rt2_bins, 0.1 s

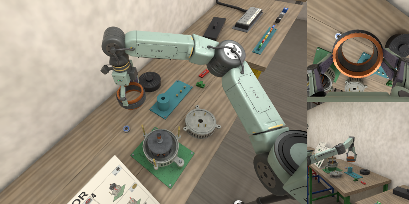R 769 163 168, 2 0 -100, 65 -76 1, 111. Base. Camera 311 326 700, 53 -31 -79, -61 -79 -10

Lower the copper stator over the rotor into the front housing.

0 113 130 140 129 128 141 40 128 128 128
